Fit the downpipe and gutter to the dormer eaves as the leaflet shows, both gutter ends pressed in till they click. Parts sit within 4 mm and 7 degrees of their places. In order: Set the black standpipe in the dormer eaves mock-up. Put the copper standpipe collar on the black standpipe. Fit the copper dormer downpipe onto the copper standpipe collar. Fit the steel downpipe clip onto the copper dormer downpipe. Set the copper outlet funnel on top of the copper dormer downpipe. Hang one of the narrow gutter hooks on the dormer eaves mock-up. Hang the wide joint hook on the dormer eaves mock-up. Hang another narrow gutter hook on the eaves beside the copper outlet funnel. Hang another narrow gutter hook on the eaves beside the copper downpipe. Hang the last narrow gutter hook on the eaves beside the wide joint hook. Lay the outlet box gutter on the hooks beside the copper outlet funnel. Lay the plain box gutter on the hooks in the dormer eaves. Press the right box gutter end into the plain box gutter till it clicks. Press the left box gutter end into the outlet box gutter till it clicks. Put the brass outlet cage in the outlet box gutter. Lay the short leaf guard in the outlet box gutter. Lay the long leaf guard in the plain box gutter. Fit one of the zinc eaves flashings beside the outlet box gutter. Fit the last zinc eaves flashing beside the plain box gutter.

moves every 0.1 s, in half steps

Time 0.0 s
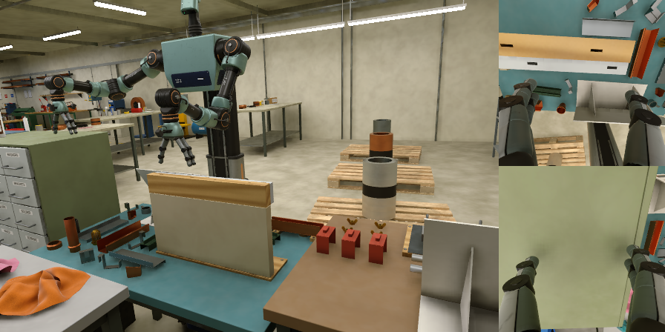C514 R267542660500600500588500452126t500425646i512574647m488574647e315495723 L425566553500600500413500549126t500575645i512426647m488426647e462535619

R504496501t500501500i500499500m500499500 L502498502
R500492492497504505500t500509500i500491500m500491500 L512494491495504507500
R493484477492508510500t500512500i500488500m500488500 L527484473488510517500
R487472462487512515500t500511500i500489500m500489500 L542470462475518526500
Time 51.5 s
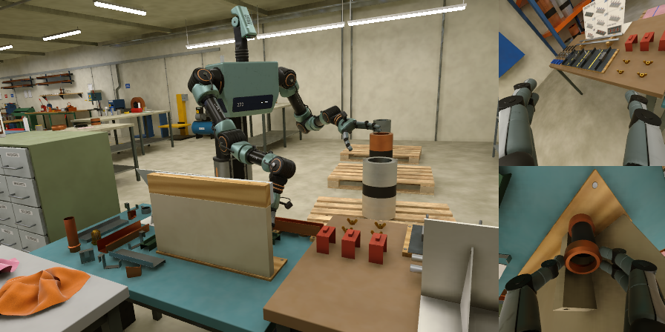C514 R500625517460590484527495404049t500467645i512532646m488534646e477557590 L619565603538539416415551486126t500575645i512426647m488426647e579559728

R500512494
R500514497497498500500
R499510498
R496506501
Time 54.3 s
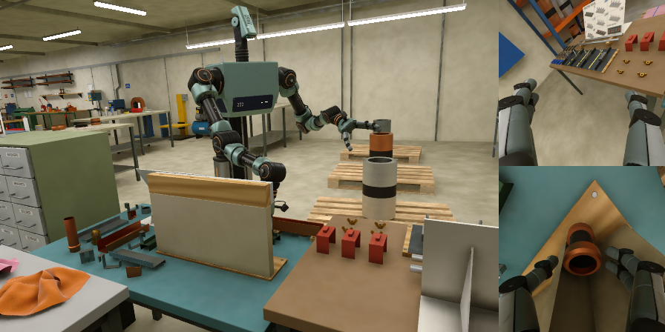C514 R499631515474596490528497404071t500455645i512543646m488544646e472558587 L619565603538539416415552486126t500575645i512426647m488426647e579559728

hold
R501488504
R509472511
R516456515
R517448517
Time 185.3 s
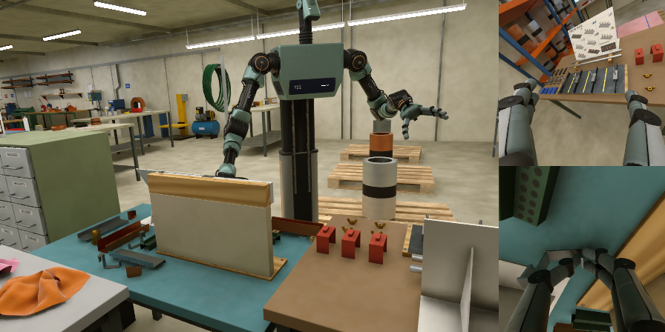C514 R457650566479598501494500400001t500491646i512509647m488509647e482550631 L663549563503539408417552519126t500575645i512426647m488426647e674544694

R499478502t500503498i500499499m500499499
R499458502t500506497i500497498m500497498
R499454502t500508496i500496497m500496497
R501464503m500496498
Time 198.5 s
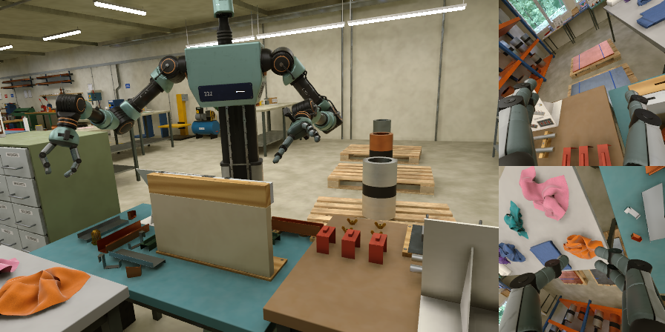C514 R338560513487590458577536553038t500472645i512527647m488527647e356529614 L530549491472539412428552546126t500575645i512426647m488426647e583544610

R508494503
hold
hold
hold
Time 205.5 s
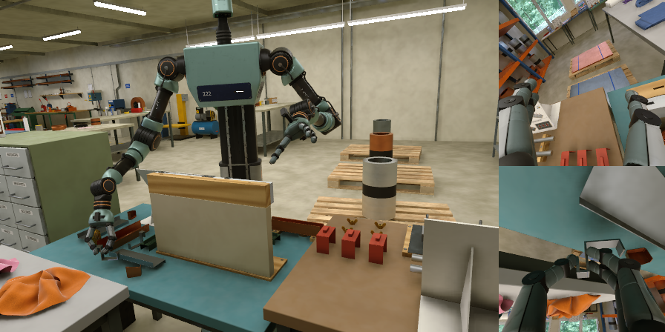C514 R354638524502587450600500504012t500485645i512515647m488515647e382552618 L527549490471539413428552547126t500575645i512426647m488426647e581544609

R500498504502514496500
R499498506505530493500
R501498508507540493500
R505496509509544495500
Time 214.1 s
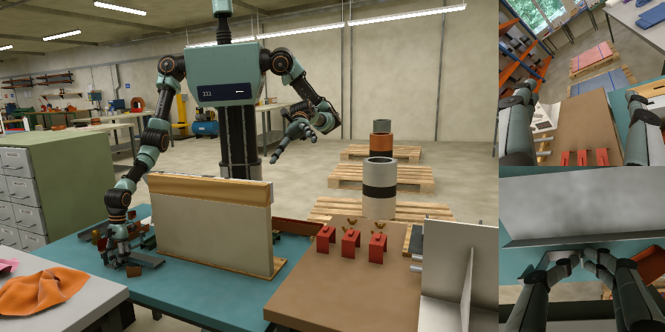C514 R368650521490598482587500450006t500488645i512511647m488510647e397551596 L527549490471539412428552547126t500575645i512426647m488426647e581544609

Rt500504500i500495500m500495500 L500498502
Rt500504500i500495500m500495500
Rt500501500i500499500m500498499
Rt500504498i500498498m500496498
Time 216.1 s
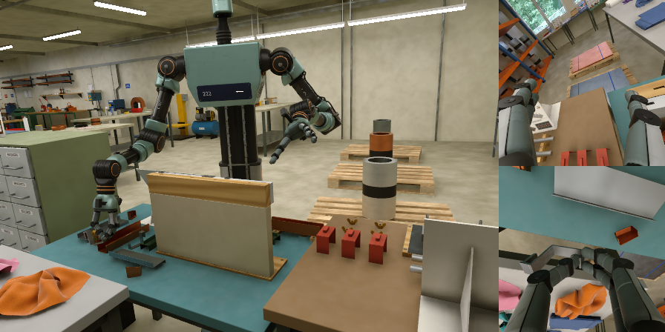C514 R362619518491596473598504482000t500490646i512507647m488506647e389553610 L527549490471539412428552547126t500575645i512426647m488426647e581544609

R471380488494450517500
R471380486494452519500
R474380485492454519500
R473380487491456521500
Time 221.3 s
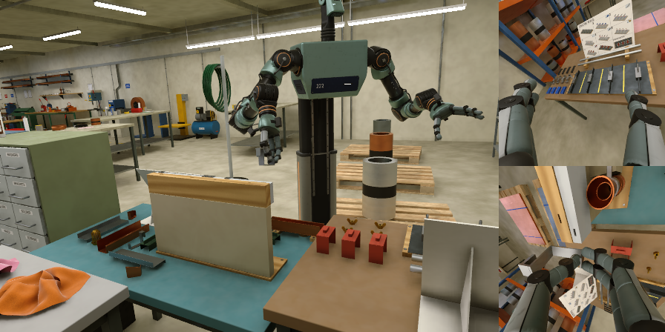C514 R513560508500585448553544573000t500491645i512508647m488506647e489538609 L687549549503539408416552519126t500575645i512426647m488426647e696544680

R504512518508496502500
R511524535519492503500
R516534547528488503500
R515540548529484504500
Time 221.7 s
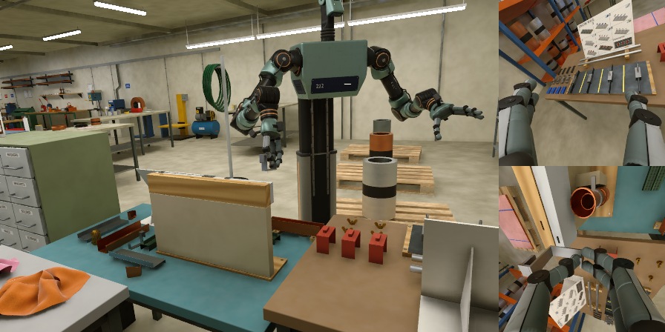C514 R515566515502592461547534581000t500491645i512508647m488506647e491539609 L687549549503539408416552519126t500575645i512426647m488426647e696544680

R508544533526486502500
R498544512518490500500
R492532498
R494520495
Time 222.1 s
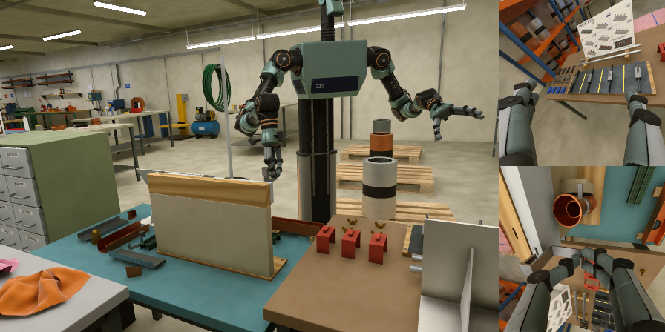C514 R515574517503596471542525587000t500491645i512508647m488506647e495541608 L687550549503539408416552519126t500575645i512426647m488426647e696544680

R497506496
hold
R499496502
hold
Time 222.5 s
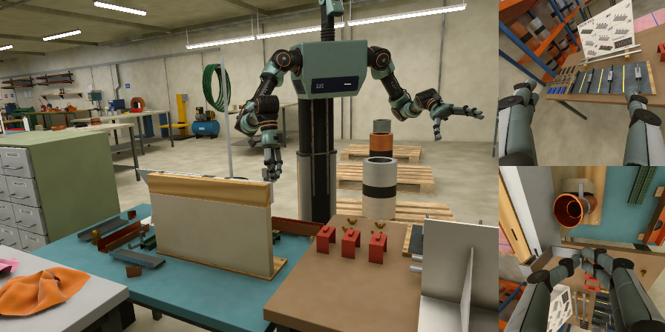C514 R515575517503596471542525587000t500491645i512508647m488506647e495541608 L687549549503539408416552519126t500575645i512426647m488426647e696544680

hold
R499498502500498500500
hold
hold
hold
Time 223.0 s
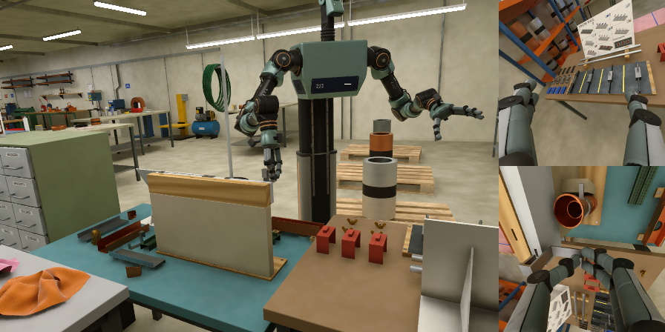C514 R514575516503596471541525588000t500491645i512508647m488506647e495541608 L687549549503539408416552519126t500575645i512426647m488426647e696544680

R496500495507498495500
R490504488516496490500
R492508489514496491500
R498510495
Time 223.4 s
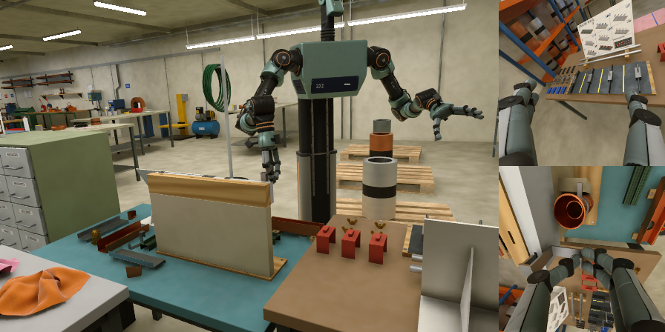C514 R513576515509597479540516590000t500491645i512508647m488506647e496540603 L687549549503539408416552519126t500575645i512426647m488426647e696544680

R500508500
R499504502
R497502501
R497504501
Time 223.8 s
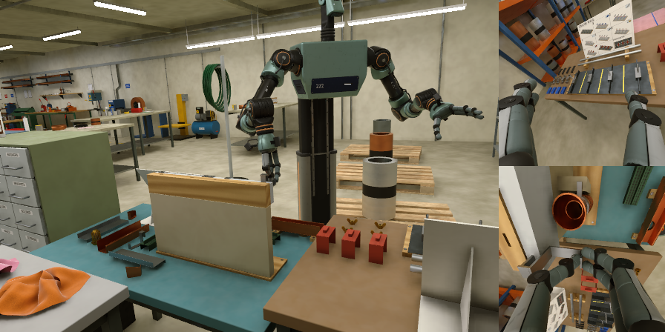C514 R513578514509597479540516590000t500491645i512508647m488507647e497540603 L687549549503539408416552519126t500575645i512426647m488426647e697544680

R500504500499500502500
R501506503496500503500
hold
hold
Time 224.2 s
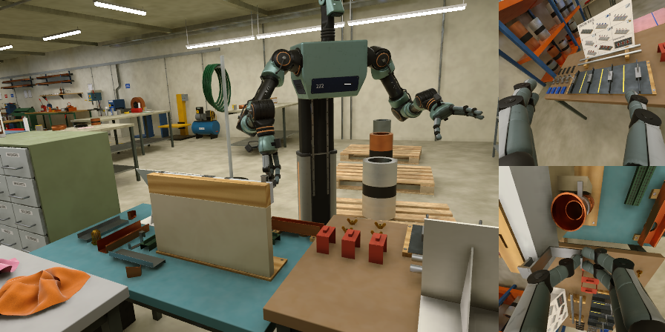C514 R513579514508597477540518590000t500491645i512508647m488507647e497541604 L687550549503539408416552519126t500575645i512426647m488426647e696544680

hold
hold
R499492502509500496500
R499488502515498492500
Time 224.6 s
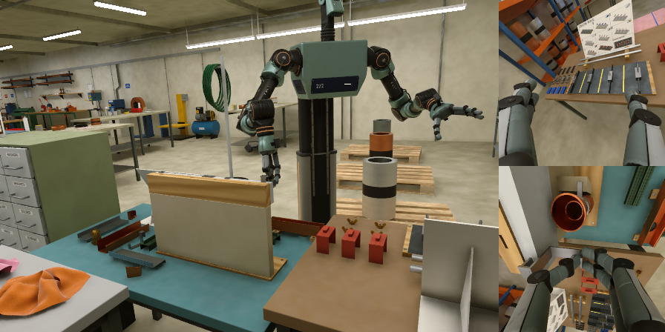C514 R513579514508597478540517590000t500491645i512508647m488507647e497540603 L687549549503539408416552519126t500575645i512426647m488426647e696544680

R500490500
R500498500
R499502502
R497502501
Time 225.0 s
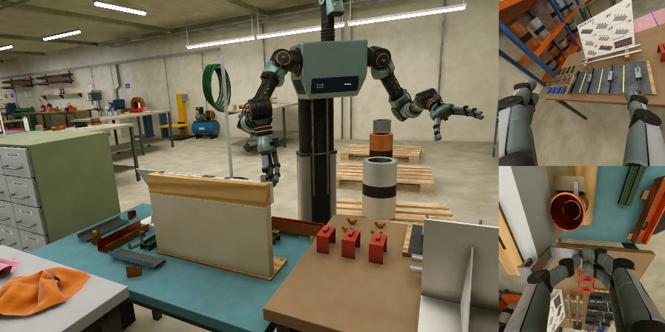C514 R513579514511598484540510591000t500492645i512508647m488507647e498539601 L687549549503539408416552519126t500575645i512426647m488426647e696544680

R497504501
R500504500497500501500
hold
hold
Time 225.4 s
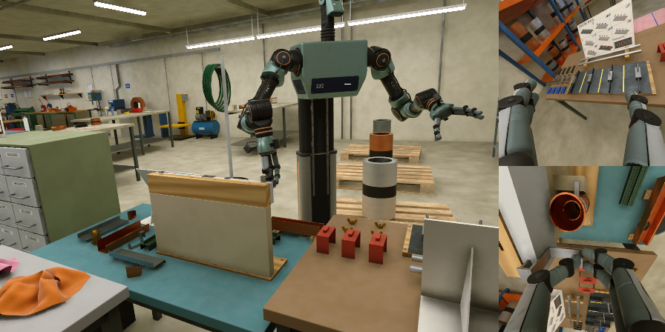C514 R513580514511598483540511591000t500492645i512508647m488507647e498540601 L687549549503539408416552519126t500575645i512426647m488426647e696544680

hold
R499504502504500497500
R499512502506500497500
R499514502
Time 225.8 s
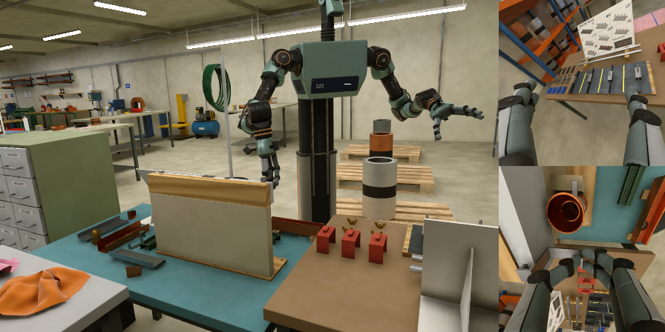C514 R513581514512598486540508591000t500492645i512508647m488507647e499539600 L687549549503539408416552519126t500575645i512426647m488426647e696544680

R501512503501500498500
R501508503497500501500
R501506503495500502500
R499504502
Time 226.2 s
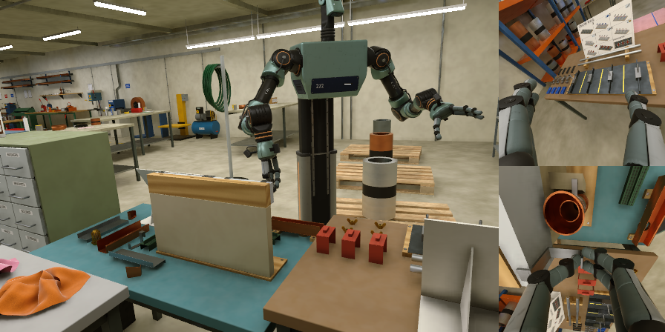C514 R513584514512598484540510591000t500492645i512508647m488507647e499540601 L687549549503539408416552519126t500575645i512426647m488426647e696544680

Rt500506497i500493497
R499498502
hold
Rt500505498i500495498m500497499
Rt500502500i500498500m500499500
Rt500499500i500501500m500501500
Rt500498500i500502500m500502500
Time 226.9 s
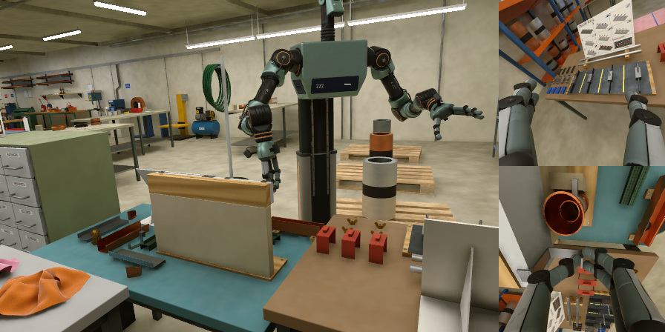C514 R513584514512598484540510591001t500491645i512509647m488508647e499540602 L687549549503539408416552519126t500575645i512426647m488426647e696544680

Rt500497500i500503500m500504500
Rt500496500i500504500m500505500
Rt500493500i500508499m500509499
Rt500494500
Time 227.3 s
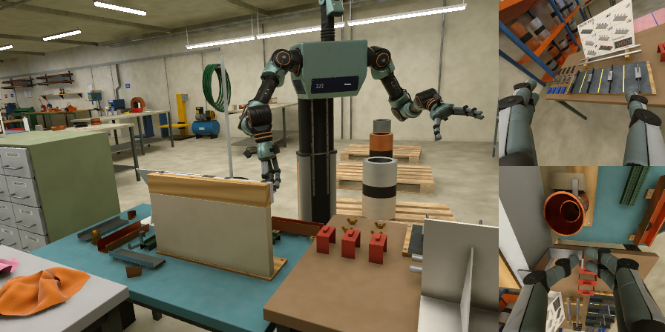C514 R513584514512598484540510591011t500486645i512514646m488514647e499540602 L687549549503539408416552519126t500575645i512426647m488426647e696544680

Rt500495500i500505500m500505500
Rm500502500
R500494504
R498476504
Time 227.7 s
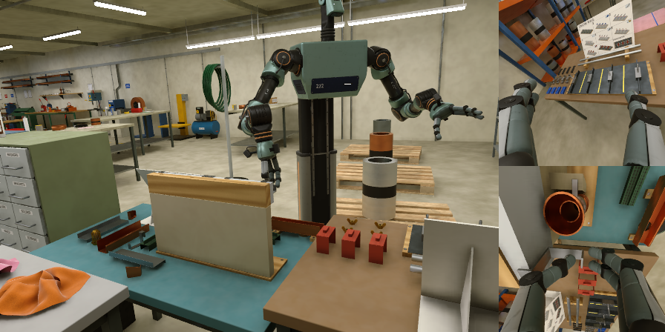C514 R513583514512598484540510591018t500482645i512518647m488517647e499540602 L687549549503539408416552519126t500575645i512426647m488426647e696544680

R497456505
R497454505
R497466505
R498480504
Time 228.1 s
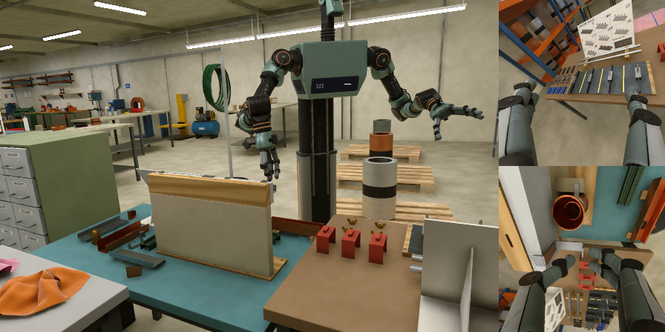C514 R512575515512598484540510591018t500482645i512518647m488517646e496538601 L687549549503539408416552519126t500575645i512426647m488426647e696544680

hold
hold
hold
R507478490492500498500t500491500i500508500m500509500
R513456475480500494500t500490500i500510500m500510500
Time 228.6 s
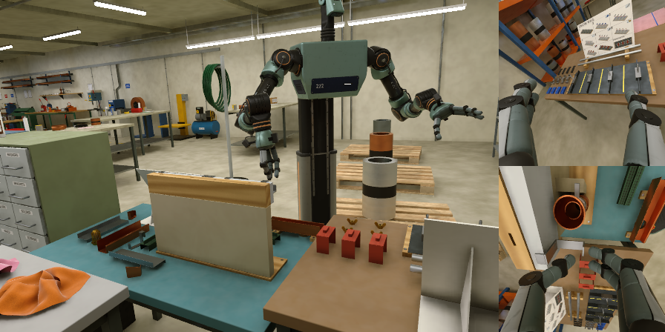C514 R513574514513598482540511591020t500481645i512519647m488518647e496538601 L687550549503539408416552519126t500575645i512426647m488426647e696544680

R517442466471498492500t500491500
R518440464468498488500
R516448470472498488500
R509464478482498491500
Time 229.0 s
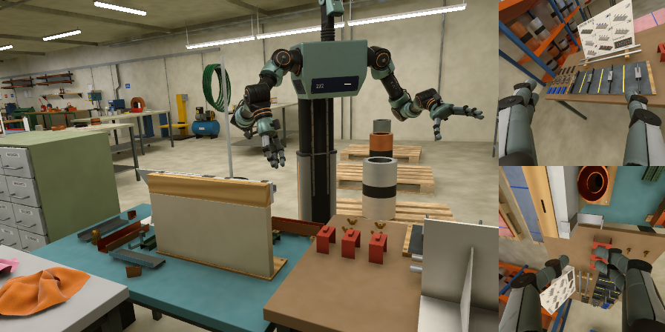C514 R517562506520591463540527588038t500472645i512527647m488527647e491535602 L687549549503539408416552519126t500575645i512426647m488426647e697544680

R506482489491500495500
R502492496496500498500
hold
hold
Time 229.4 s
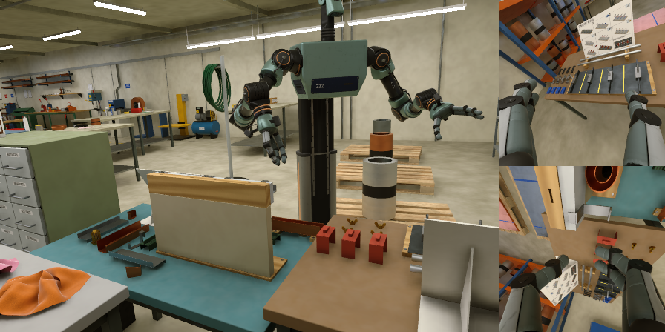C514 R517560504522589460540529587038t500472645i512528647m488527647e491534602 L687549549503539408416552519126t500575645i512426647m488426647e696544680

hold
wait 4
B500498500
B499492500
B498483500
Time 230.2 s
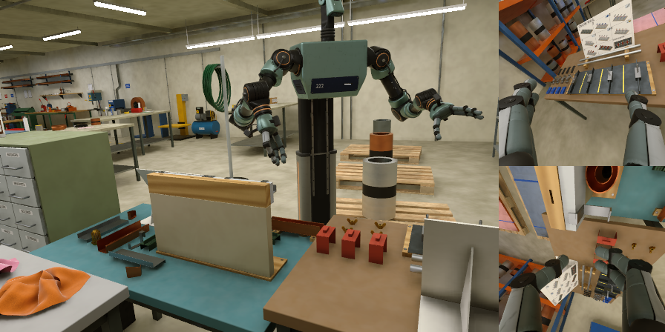C514 R517560504522589460540529587038t500472645i512528647m488527647e490534602 L687550549503539408416551519126t500575645i512426647m488426647e695544680

B497473501
R489502503 B496465501
B495456501
B495449500
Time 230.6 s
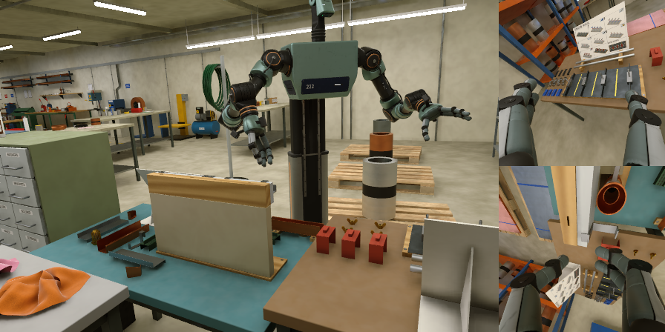C514 R503560503522589460540529587038t500472645i512528647m488527647e476534601 L673550548503539408416551519126t500575645i512426647m488426647e682544679

B494443500
B494438501
B493433501
B493429501
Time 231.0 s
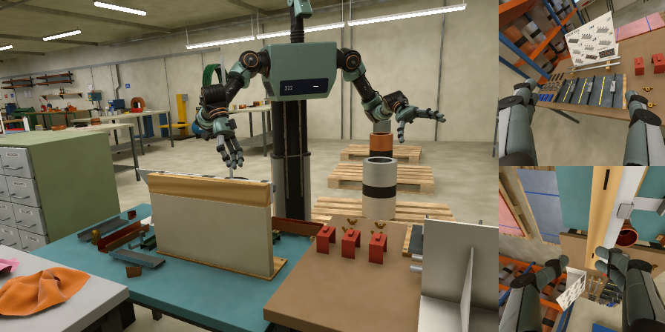C514 R479560501522589460540529587038t500472645i512528647m488527647e451534598 L648550546503539408416551519126t500575645i512426647m488426647e656544677

B492428501
B492426501
B492427501
B492428501
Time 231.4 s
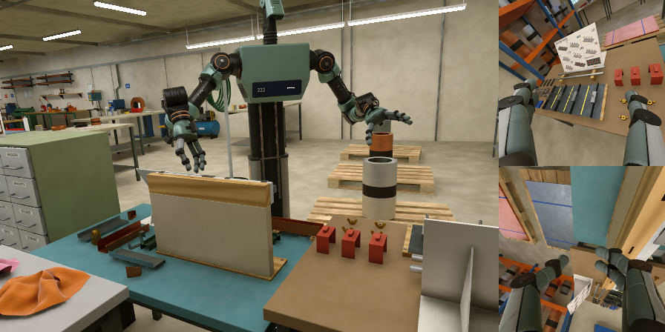C514 R448560498522589460540529587038t500472645i512528647m488527647e420534595 L617549544504539408416552518126t500575645i512426647m488426647e626544675

B493433501
B493436501
B494441501
B494447500
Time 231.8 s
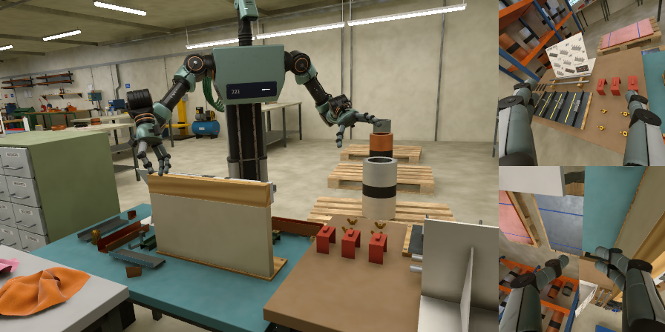C514 R421560495522589460540529587038t500472645i512528647m488527647e394534592 L590549542504539408416552518126t500575645i512426647m488426647e599544672

B495454500
B496460500
B497470501
B498479500
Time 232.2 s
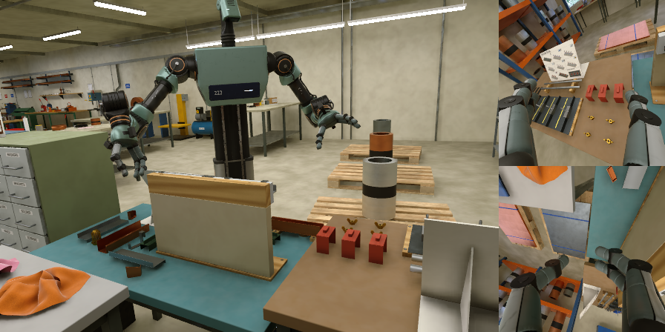C514 R405560494523589460540529587038t500472645i512528647m488527647e377534590 L574549540504539408416552518126t500575645i512426647m488426647e582544671

B499487500
hold
hold
hold
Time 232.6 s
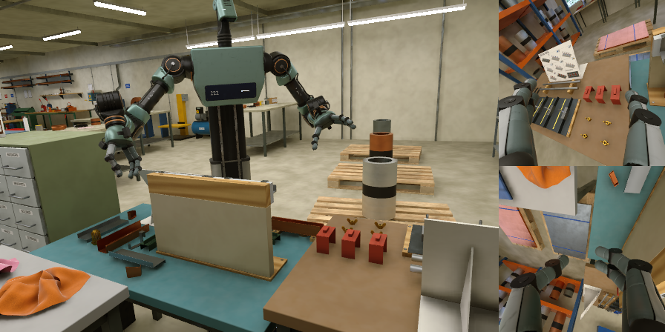C514 R401560493522589460540529587038t500472645i512528647m488527647e374534590 L570550539504539408416552518126t500575645i512426647m488426647e579544670

hold
hold
hold
hold
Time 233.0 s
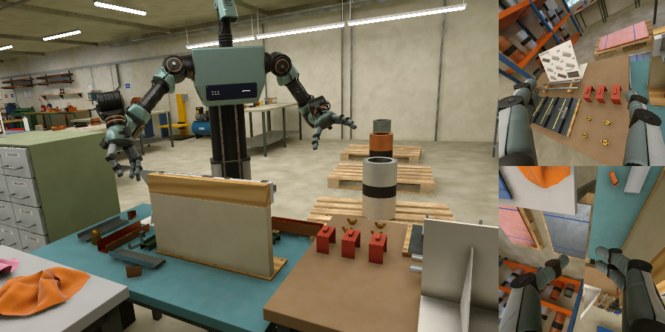C514 R401560493522589460540529587038t500472645i512528647m488527647e374534590 L570549540504539408416552518126t500575645i512426647m488426647e579544670

hold
hold
R493510517506510494500
R484524530514520487500
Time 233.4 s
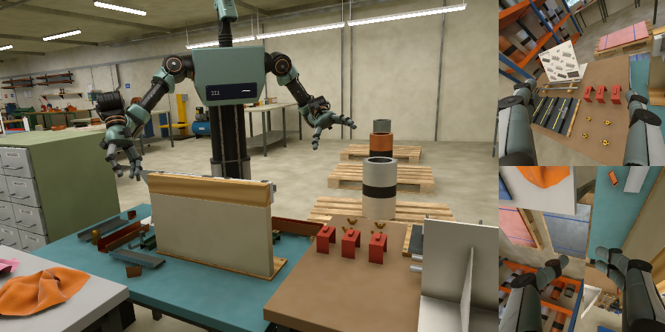C514 R401560493522589460540529587038t500472645i512528647m488527647e373534591 L570550540504539408416552518126t500575645i512426647m488426647e579544670

R471540546524532481500
R465550558529542475500
R462558568536552471500
R464560569537556468500
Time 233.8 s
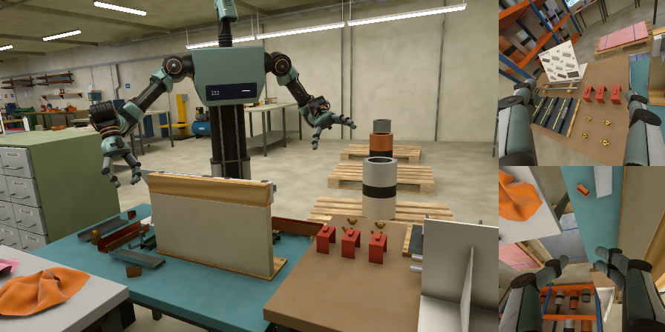C514 R394571505528592472568502573038t500472645i512528647m488527647e364531599 L570549540504539408416552518126t500575645i512426647m488426647e579544670

R466560568539558469500
R466560568539560469500
R471558564537560468500
R472558562537560468500
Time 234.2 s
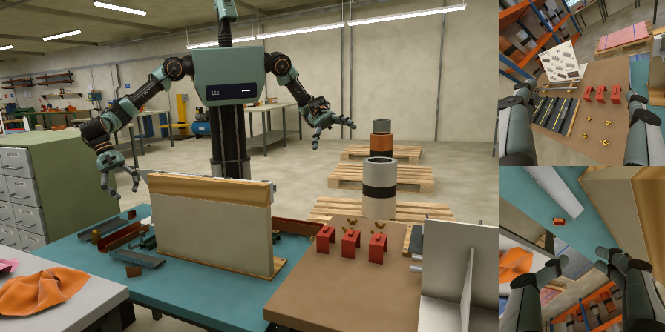C514 R388583517538591482587472540038t500472645i512528647m488527647e356525608 L570549540504539408416552518126t500575645i512426647m488426647e579544670

R475554559536558470500
R477552560538560470500
R480550559538560470500
R481548558536560471500
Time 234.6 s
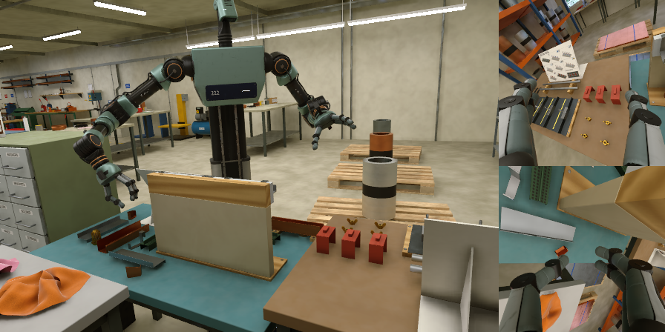C514 R383595531552584487583446485038t500472645i512528647m488527647e352523615 L570549540504539408416552518126t500575645i512426647m488426647e579544670

R481548558536562471500
R481546558536560471500
R482546556536560471500
R482546556537560472500
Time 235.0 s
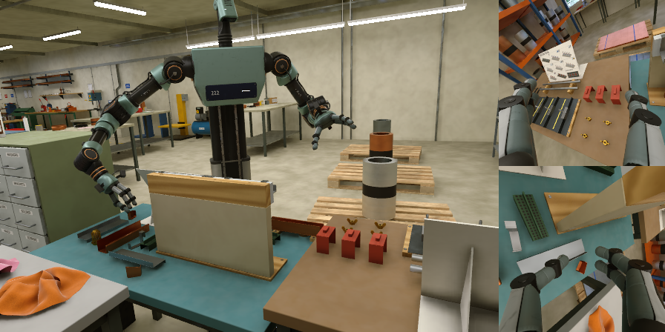C514 R379605542563576482553442439038t500472645i512528647m488527647e351522622 L570549540504539408416552518126t500575645i512426647m488426647e579544670

R480548559537562472500
R479548561535560473500
R477552565536562471500
R476552567537562472500
